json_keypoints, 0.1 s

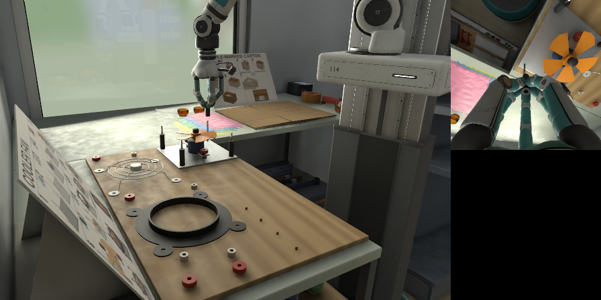R 255 -472 983, 0 1 -100, 77 -64 0, 10, tips 0 -13 147, 13 -4 147, 8 11 147, -8 11 146, -13 -4 147. Base. Camera 1072 445 1243, -66 -67 -33, -71 70 1
{"arm": {"points": [255.1, -472.4, 1103.1, 243.4, -462.2, 983.2, 266.6, -481.4, 983.0], "thumb": [0.0, -12.7, 146.8], "index": [12.8, -4.1, 147.2], "middle": [7.9, 10.6, 147.3], "ring": [-7.8, 10.5, 146.2], "little": [-12.5, -4.0, 147.3]}, "base": [0.0, 0.0, 0.000]}

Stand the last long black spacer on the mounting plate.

{"arm": {"points": [251.9, -478.8, 1096.2, 243.9, -472.4, 976.2, 259.2, -485.1, 976.1], "thumb": [0.0, -3.8, 141.9], "index": [-2.2, -1.6, 139.1], "middle": [-0.7, -0.6, 139.1], "ring": [-1.7, 2.1, 139.9], "little": [2.4, -0.7, 138.4]}}
